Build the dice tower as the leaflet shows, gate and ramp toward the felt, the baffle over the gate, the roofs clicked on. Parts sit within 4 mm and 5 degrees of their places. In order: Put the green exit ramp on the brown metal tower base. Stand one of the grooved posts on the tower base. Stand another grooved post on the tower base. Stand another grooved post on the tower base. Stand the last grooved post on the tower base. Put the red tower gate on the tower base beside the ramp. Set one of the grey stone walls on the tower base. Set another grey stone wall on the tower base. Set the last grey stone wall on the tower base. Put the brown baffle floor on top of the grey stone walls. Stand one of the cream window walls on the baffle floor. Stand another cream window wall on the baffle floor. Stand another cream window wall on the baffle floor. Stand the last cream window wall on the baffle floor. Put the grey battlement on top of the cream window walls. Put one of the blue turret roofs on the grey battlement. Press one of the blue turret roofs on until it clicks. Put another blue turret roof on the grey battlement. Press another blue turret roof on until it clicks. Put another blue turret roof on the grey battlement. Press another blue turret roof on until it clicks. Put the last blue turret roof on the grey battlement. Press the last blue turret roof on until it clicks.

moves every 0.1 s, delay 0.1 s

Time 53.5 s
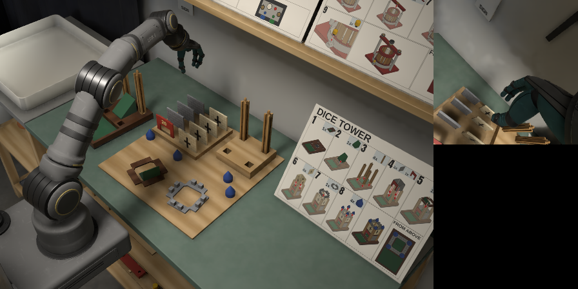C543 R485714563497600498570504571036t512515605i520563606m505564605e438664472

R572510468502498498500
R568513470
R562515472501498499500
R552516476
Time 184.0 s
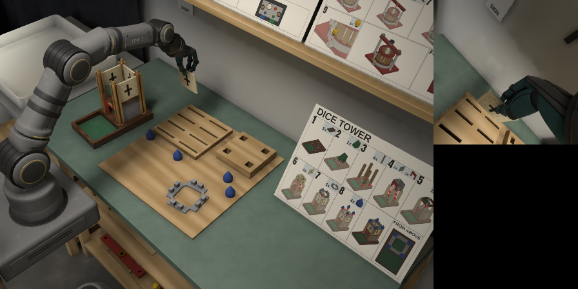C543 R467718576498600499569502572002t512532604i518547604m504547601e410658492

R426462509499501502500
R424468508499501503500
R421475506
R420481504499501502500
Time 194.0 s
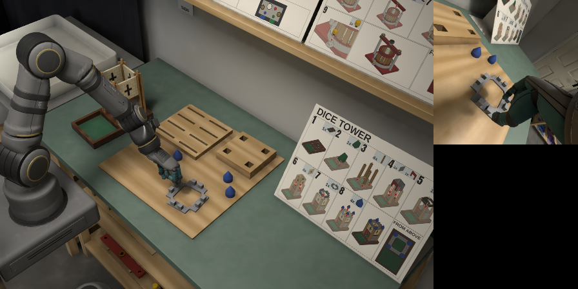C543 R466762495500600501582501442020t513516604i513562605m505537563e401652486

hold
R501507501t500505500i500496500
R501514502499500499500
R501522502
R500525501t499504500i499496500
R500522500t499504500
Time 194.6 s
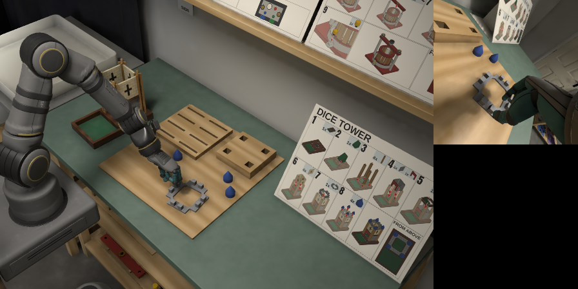C543 R466768495500600499582499443013t513521604i513558605m505537563e403655492

R500517499t500504500i500496500
R500510500t500504500i500496500
Rt500504500i500495500
Rt500504500i500496500
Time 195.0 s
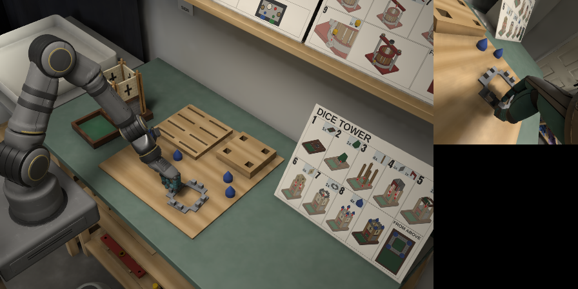C543 R466772495500600500582499443007t513526604i513554605m505537563e405658495

Rt500504500i501495500
Rt500504500i501495500
Rt500501500i500499500
Rt500505498i500495498m500500499
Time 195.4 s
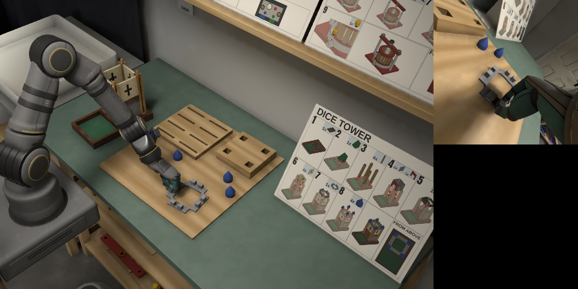C543 R466773495501600500582499443002t513529604i513550605m505537562e405658495

Rt501508497i501492497m500500497
hold
Rt500508498i501492498m500500497
Rm500500497
hold
Rt501508497m500500497
hold
R501499500
R501493500t501508498m500500498
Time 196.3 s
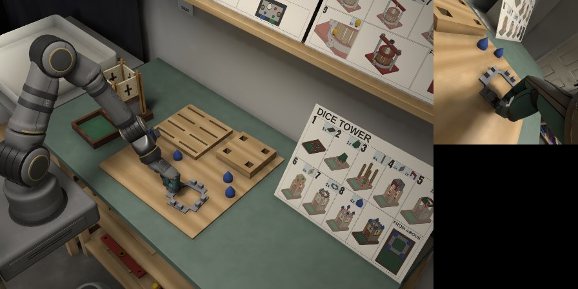C543 R466773495501600500582499443001t513529604i513549606m505537556e405658495

R501486501
R502477506500497500500
R503469515500494500500m500500498
R504460529500489500500
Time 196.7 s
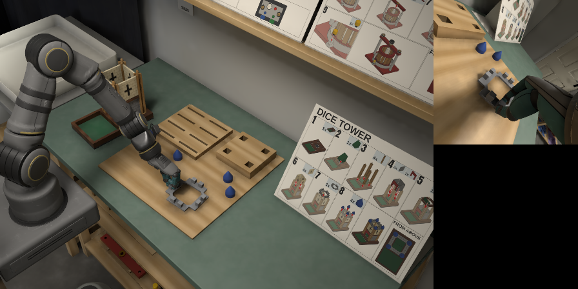C543 R466767497501600500583499445001t513530604i513550606m505537555e403655491

R504452542500484499500
R502447554500479499500
R499446560499476498500
R494446565500473498500
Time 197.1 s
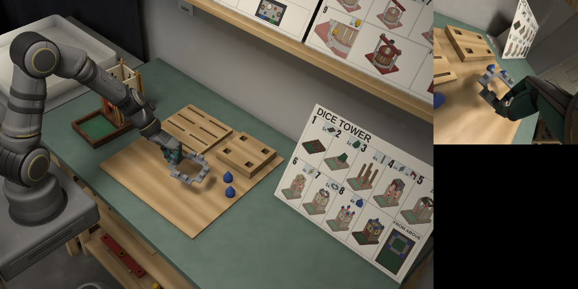C543 R467751512502600500593498462001t513530604i513550606m505537553e398650483

R490448566500472498500
R483451567501470498500
R477454567501469498500
R470457567501469497500
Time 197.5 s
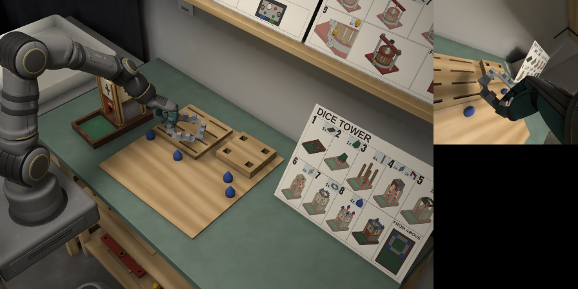C543 R461733536504600501600496498001t513530604i513550606m505537553e393647479

R464461565501469497500
R456466563501469498500
R449471559502469498500
R441478555502470499500
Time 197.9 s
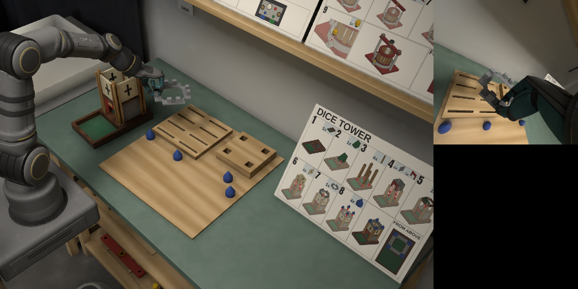C543 R449723554506600503596493528001t513530604i513550606m505537553e390647478

R435484550502472499500
R431492543502474499500
R431497536502477499500
R437503526502481499500
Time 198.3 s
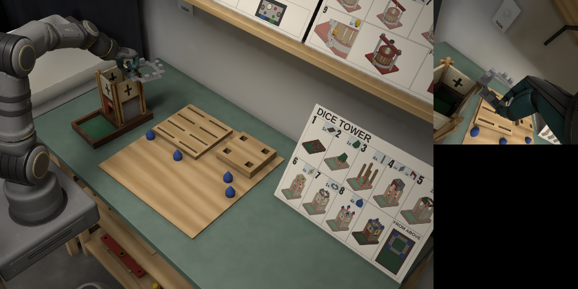C543 R425719571507600507582490557001t513530604i513550606m505537553e387646478

R447507518501486500500
R463510510501490500500
R478512505
R490509502
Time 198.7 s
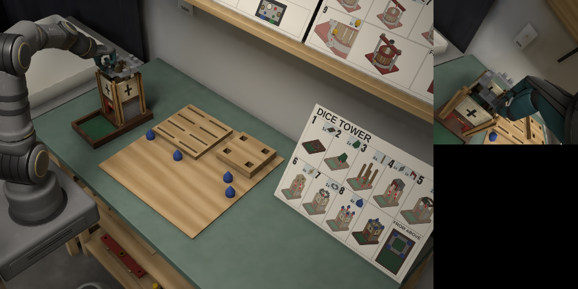C543 R413722574506599509575490565001t513530604i513550606m505537553e386647479

hold
hold
hold
hold
hold
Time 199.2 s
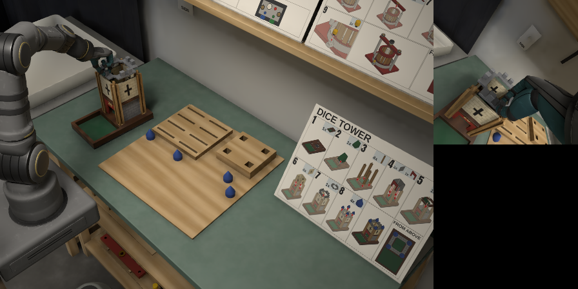C543 R412723575506599509575490566001t513530604i513550606m505537553e385647480

hold
R500501499501500500500
R500503499503499500500i502491497m500501499
R499505499504499499500
R499506499
R500507499
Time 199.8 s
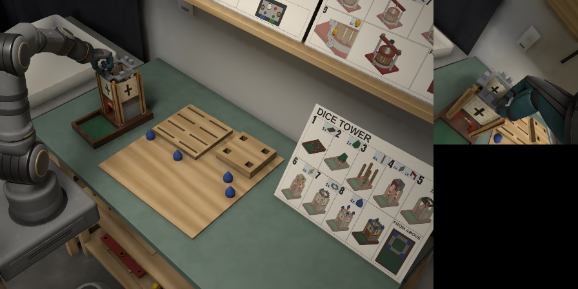C543 R412725575507599512574487566002t513530604i514549606m505538553e385647479

R501507499501500500500
R501508499
R501507500
R501507500
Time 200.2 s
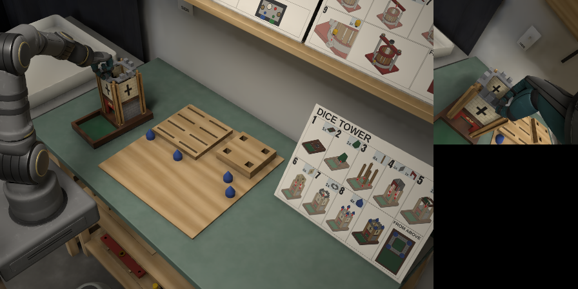C543 R412727574507599513574486566002t513530604i514549606m505538553e385647480

R501506500
hold
hold
R501500500
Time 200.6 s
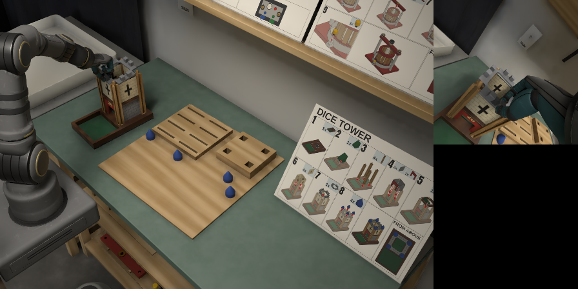C543 R412728575507599513574486566002t513529604i514549606m505538553e385647481

hold
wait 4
R501494499
R501489499
R501485499
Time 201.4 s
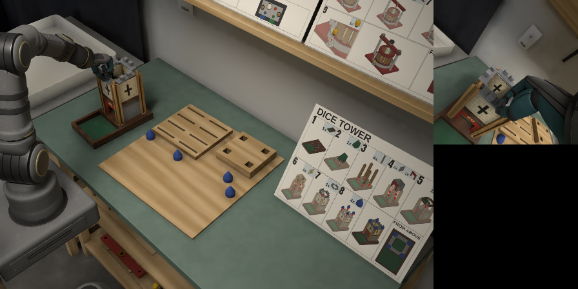C543 R412727574507599513574486566002t513529604i514549606m505538553e385647480

R501485500
hold
R501494500
Rt502507498
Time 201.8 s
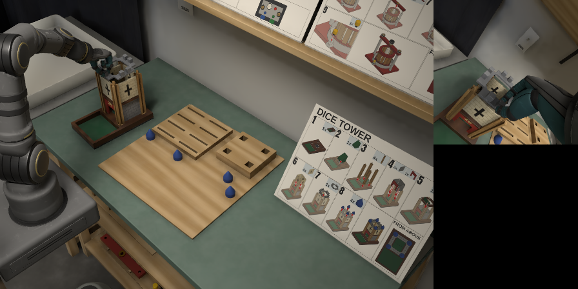C543 R412724574507599513574486566002t513529604i514549606m505538553e385646479

hold
hold
hold
hold
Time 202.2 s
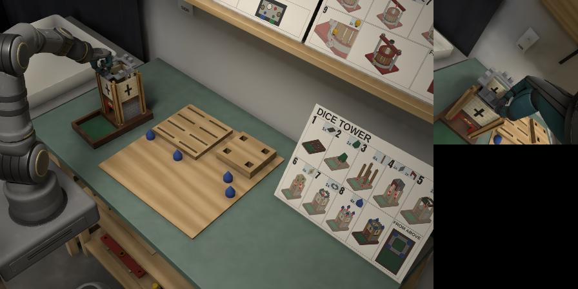C543 R412723574507599513574486566002t514529604i514549606m505538553e385646479

R501501500499502501500
R502503500498504502500
R502505500497506502500
R502507500498505502500
R501507500
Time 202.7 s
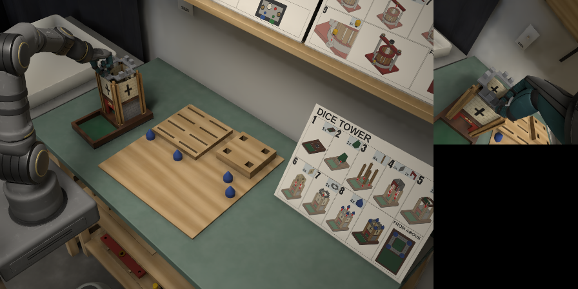C543 R412725574505599510577489562002t514529604i514549606m505538553e385647480

R501508499
R501507499
R501507499
R501507500
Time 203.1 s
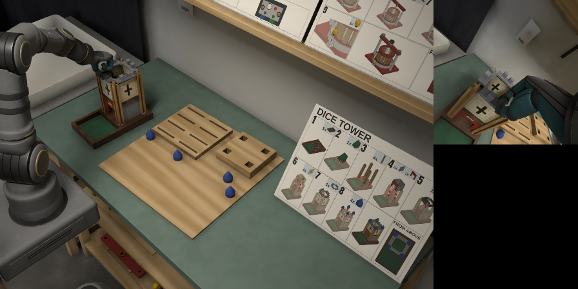C543 R412727574505599510578490562002t514529605i514549606m505538553e385647482

hold
hold
hold
R501499500
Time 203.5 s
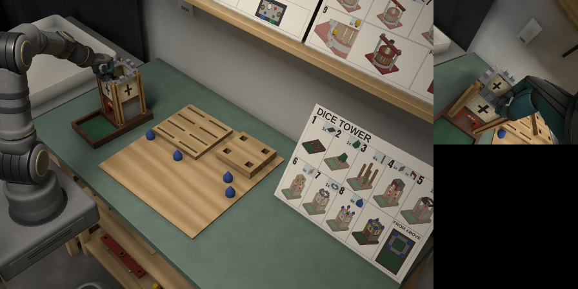C543 R412729574505599510578490562002t514529605i514549606m505538553e385648482

R501493500
R501487500
R501484499
R501485499
R501489499
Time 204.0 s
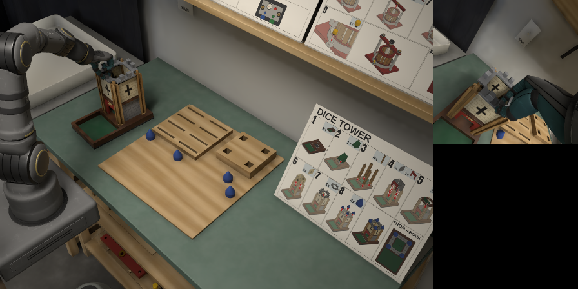C543 R412725574505599510578490562002t514529605i514549606m505538553e385647481

hold
hold
hold
hold
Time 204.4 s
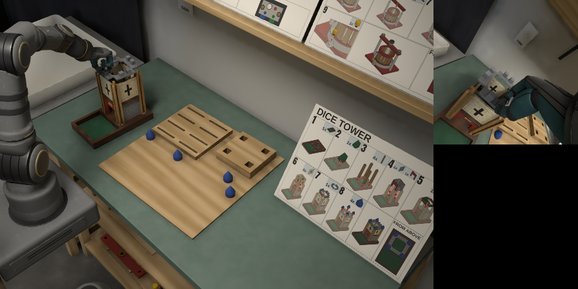C543 R412723574505599510578490562002t514529605i514549606m505538553e385647480

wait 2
R501501500499499500500
R501503500499497500500
R501506500498495500500
R501507500499495499500
R501507499
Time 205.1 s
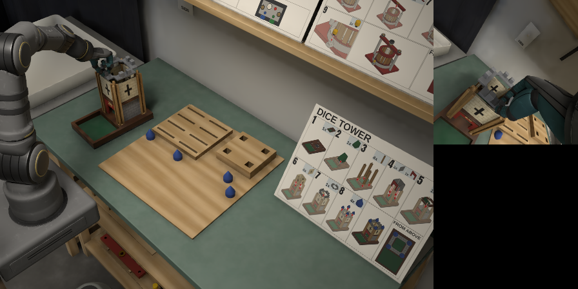C543 R412724575505600509576491564002t514529605i514549606m505538553e386647480

R501507499500498500500
R500507499
R501507500
R501507500
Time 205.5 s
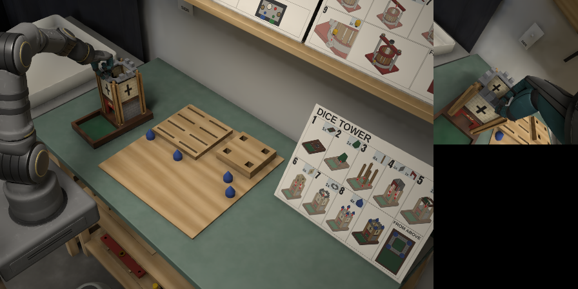C543 R412727574505600509574491566002t514529605i514549606m505538553e386647481

R501505500
hold
hold
hold
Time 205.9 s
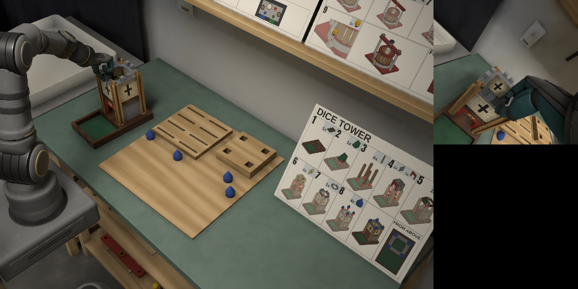C543 R412729574505600509574491566002t514529605i514549606m505538553e386647482

R501501500t501507498i501493497
R501502500t500503499i500497499
R501501500t500499500i500501500
R501498499i500501500
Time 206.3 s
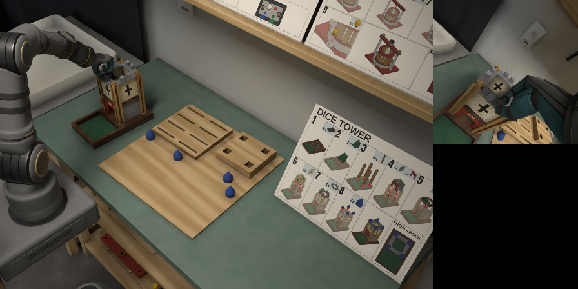C543 R412729575505600509574491566004t514528605i514550606m505538553e386647482

R501489499t500498500i500502500
R501481499t500498500i500502500
R501481500t500495500i500505500m500500501
Rt499494500i499507500m500499504
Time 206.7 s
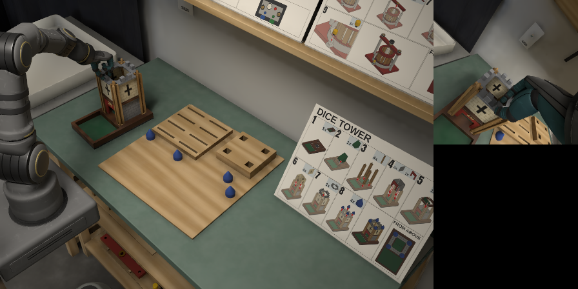C543 R412725574505600509574491566007t514526605i514553606m505538553e386647480

Ri499505500m500500505
Rm500500505
Rm500500505
Rm500500502
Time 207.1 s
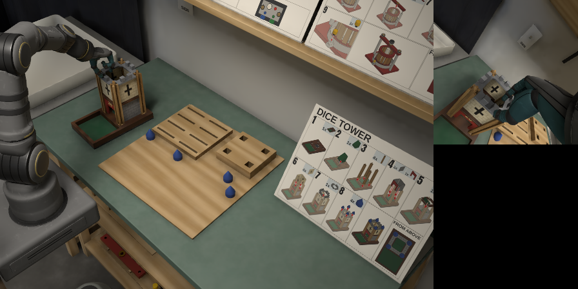C543 R412724574505600509574491566014t513521605i513558606m505537559e386647480

Rt500498500i500502500m500500501
Rt500492501i501509501m499500509
Rt500481501i503520501m498510530
Rt500474499i506526499m499534542
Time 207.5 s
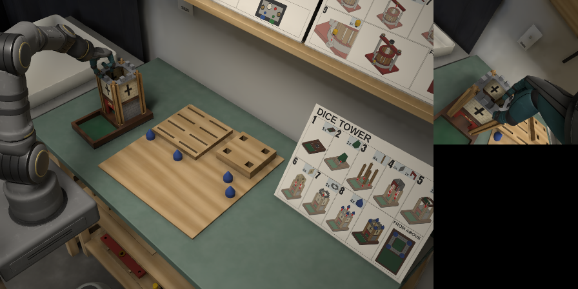C543 R412724574505600509574491566026t513513606i514567607m505537571e386647480

Rt500476498i505521498m500546535
Ri504512497m502543516
hold
Rm501511499
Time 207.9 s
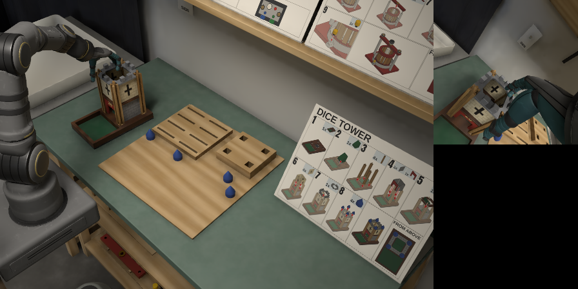C543 R412724574505600509574491566081t513490604i519588604m505586606e386647480

hold
Rm500502500
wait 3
R510492504500496500500t500506501i500495501m500497500
R520484510499490500500t500512501i500487501m500492500
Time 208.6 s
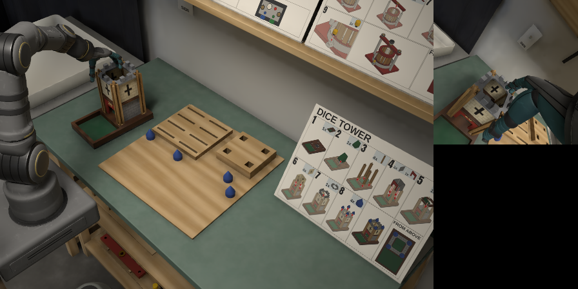C543 R412723575505600509574491567081t513491604i520588604m506589605e386647480

R536475515498480501500t500515501i500484501m500488500
R548472516498472501500t500512500m500488500
R556477509498467501500t500505500i500494500m500489500
R558487500499465500500t500503500m500495500
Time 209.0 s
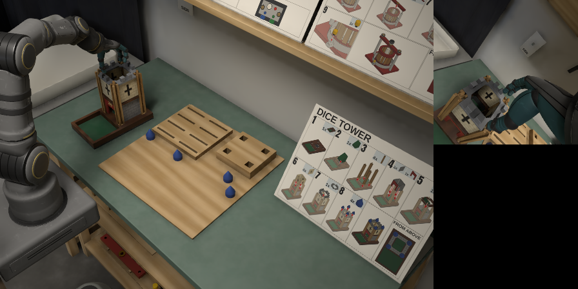C543 R422717579502600507559494581057t513505605i520573605m506577605e391647481

R553506486499463500500t500503500m499500500
R544522477499461500500t500502500m500498500
R533535470499459500500
R523543467499458499500
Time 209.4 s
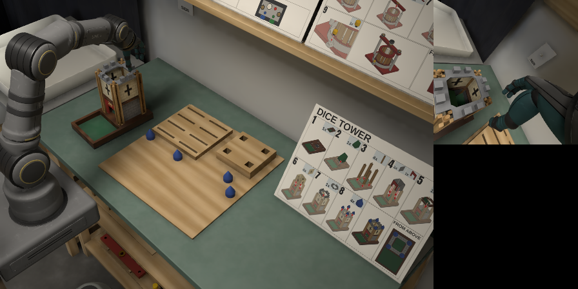C543 R439719575499600504522496597052t513508605i520571605m505573605e404650479

R515549467499458499500
R510553468499458499500
R507558470499459499500
R505562473499460499500
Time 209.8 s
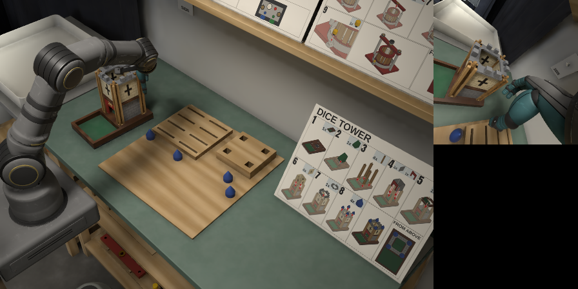C543 R444734564499600502476498597051t513508605i520571605m506572605e419657477

R502562478499465499500
R501558484499471499500
R500547491499480499500
R500534495499488499500
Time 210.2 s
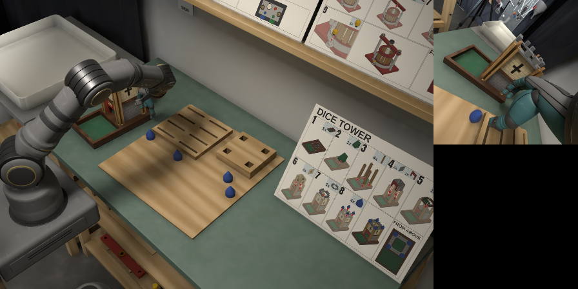C543 R444754557499600501442499581051t513508605i520571605m506571605e431669479

R500520498
hold
hold
hold
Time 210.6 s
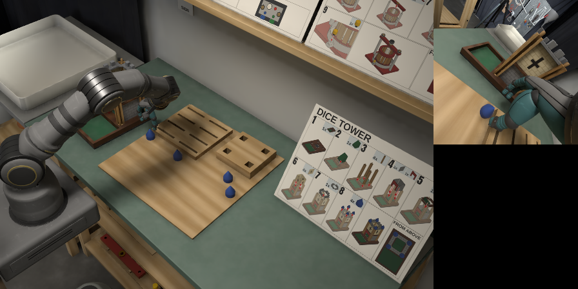C543 R444761557500600500436500577051t513508605i520571605m506571605e433672480

hold
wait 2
R500508500t500505500i500495500m500495500
R500517500
R500527500i500495500m500495500
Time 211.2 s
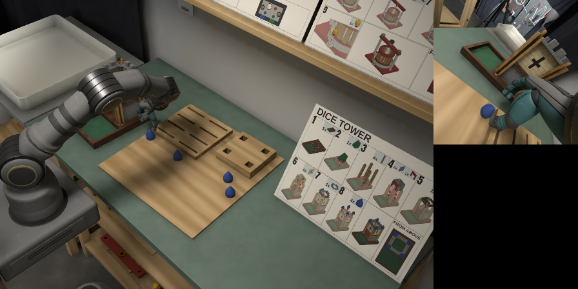C543 R444763557500600500436500577045t513511605i520568605m506568605e434673480

R500531500t500504500i500495500m500495500
R501529500t500504500i500495500m500495500
R500523500t500504500i500495500m500495500
R500514500t500504500i500496500m500495500
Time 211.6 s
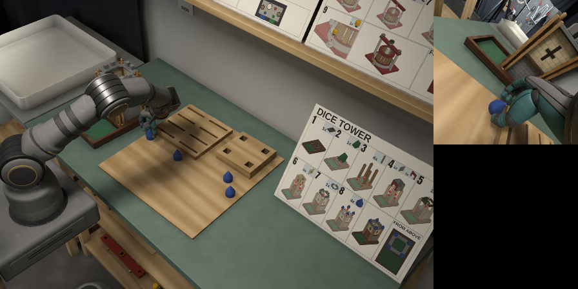C543 R444772557500600500436500577035t513515605i520562605m505562605e436679482

Rt500504500i500496500m500495500
Rt499504500i500496500m500495500
Rt499504500i500496500m500495500
Rt500505500i500496500m500495500
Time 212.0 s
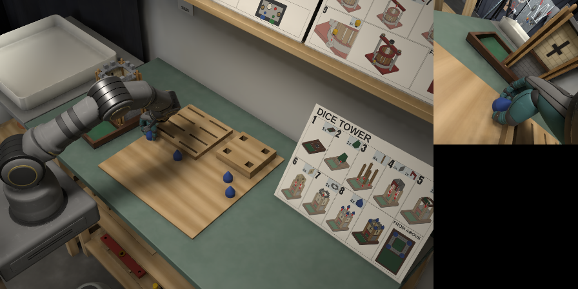C543 R444774557500600500436500577026t513519605i520557605m505557605e437680482

Rt500500499i500496500m500500499
Rt500503499i500499500m500498499
Rt501510498i500497499m500496498
Rt501516496i499495498m500493498
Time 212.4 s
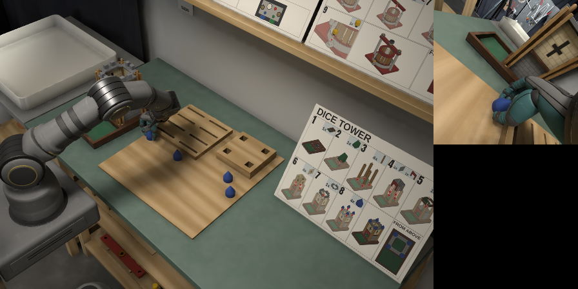C543 R444774557500600500436500577024t513519604i520556605m506556605e437679482

Rt501513497i499496498m500494498
Ri499495499
Rt501511498
hold
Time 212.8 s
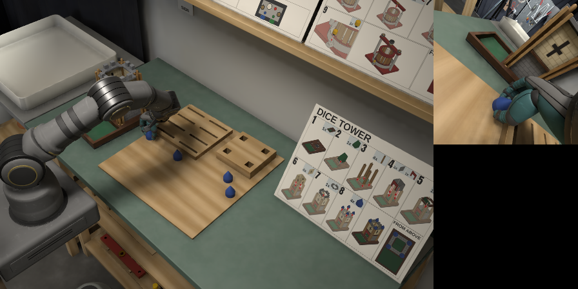C543 R444774557500600500436500577022t513521604i520556605m506556605e437679482

hold
R501496500t501512497i499494498
R501490500m499493498
R501480500500501500500t501513497
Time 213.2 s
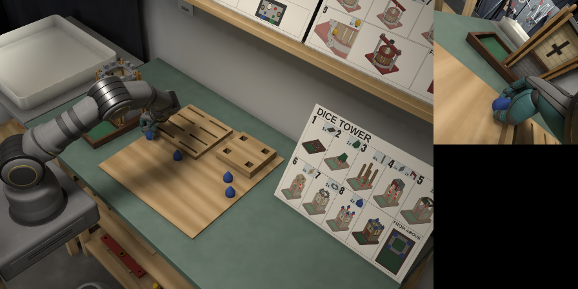C543 R444773557500600500436500577022t513521604i520556605m506555605e437679482

R500469500500504500500
R499453502500508500500
R497440504500511500500
R495428509500515500500
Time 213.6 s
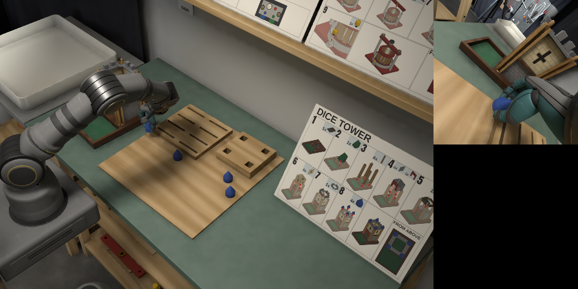C543 R444758558500600500443500582022t513521604i519556605m505555605e432671479

R492423513500518500500t501515496i500493498m500493497
R489421520500520500500
R485423526500521500500
R481428535500522500500i499493498
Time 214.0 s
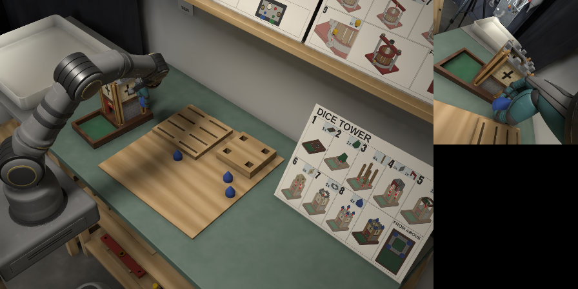C543 R440733564501600500463500593022t513521604i520556605m505555605e419658477

R477435542500523500500
R472447552500523500500
R467460560501522501500
R465479565501520501500
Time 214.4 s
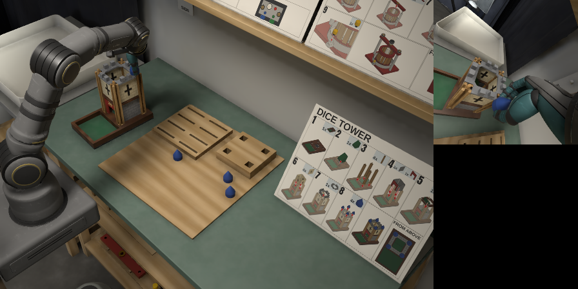C543 R433717578501600499484501599022t513521604i520556605m505555605e409654483

R465496565501518500500
R470513556501515500500
R476522545501511500500
R485525528501508500500
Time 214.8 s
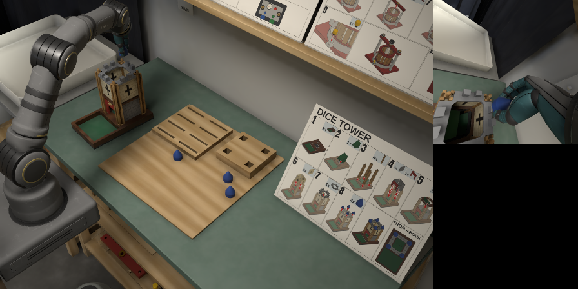C543 R422719599500600500503500600022t513521604i520556605m505555605e405659496

R492522515
R497515506
hold
hold
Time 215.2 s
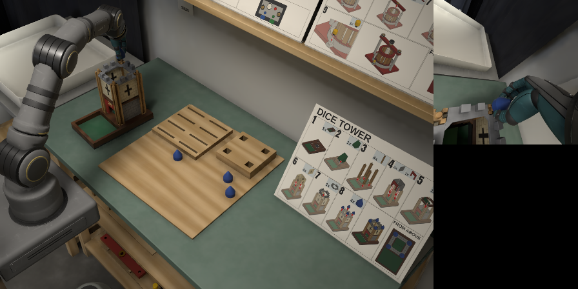C543 R420724601500600500505500600022t513521604i520556605m505555605e404661500

hold
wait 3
R501500499
R502501498501501501500
R502503498
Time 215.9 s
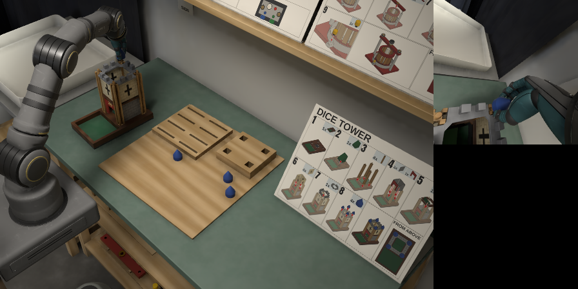C543 R420724601500600500506500600022t513521604i520556605m505555605e404661500

R501504498
R501506499t500516496i498492498m500494498
R500507500
R501507500
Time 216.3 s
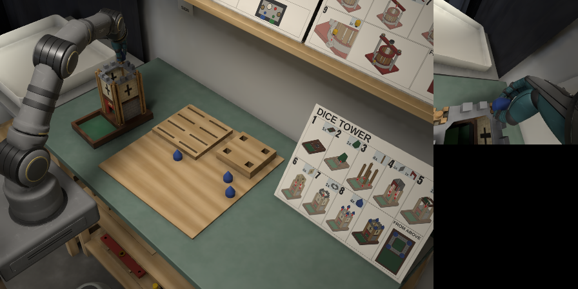C543 R420726601499600501506499600021t512522604i519556605m505555605e405661500

R501507500
R501505499
hold
hold
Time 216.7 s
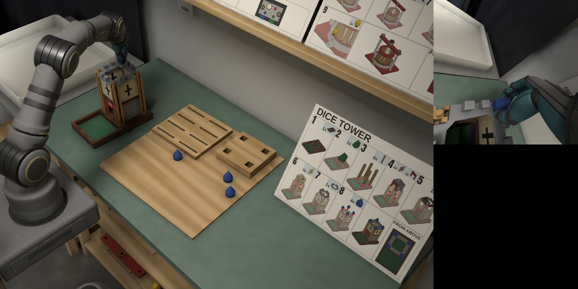C543 R420728601499600501506499600021t512522604i519556605m505555605e405662500

hold
R501501500t501508498i500496499m500496499
R501502500t500499500i500499500m500499500
Ri500501500m500501500
R500499499t500499500i500502500m500502500
R500494499t500499500i500503500m500503500
